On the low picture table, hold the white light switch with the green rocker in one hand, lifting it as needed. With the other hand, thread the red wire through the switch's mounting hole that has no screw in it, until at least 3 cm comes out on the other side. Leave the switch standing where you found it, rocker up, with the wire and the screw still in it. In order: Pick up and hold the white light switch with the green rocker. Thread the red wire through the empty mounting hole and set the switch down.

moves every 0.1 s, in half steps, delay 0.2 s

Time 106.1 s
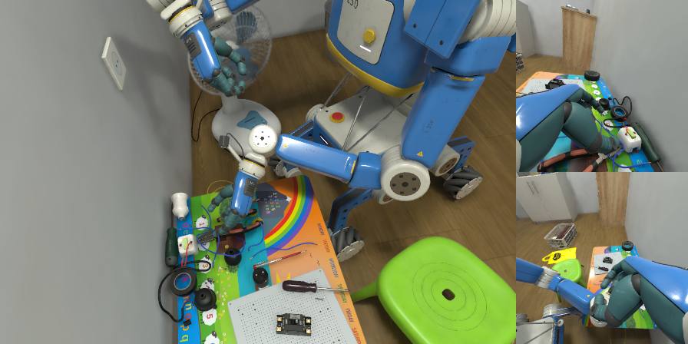C551 R485596388567573516490530405006t518532606i518562608m506544574e458597474 L458666351424561478472500596037t515489624i515418625m506456574e567648365

hold
hold
hold
hold
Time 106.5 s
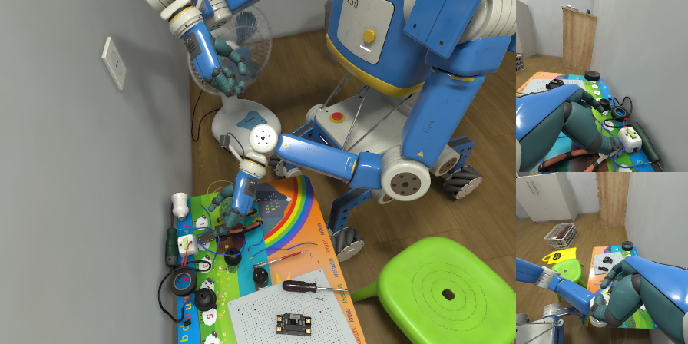C551 R485596388567573516491530405006t518532606i518562608m506544574e458597474 L458666351424561478472500596037t515489624i515418625m506456574e567648365

hold
hold
hold
hold
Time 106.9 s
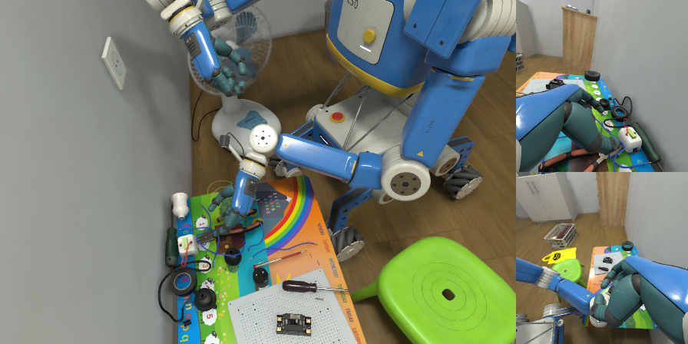C551 R485596388567573516491530405006t518532606i518562608m506544574e458597474 L458666351424561478472500596037t515489624i515418625m506456574e567648365

done
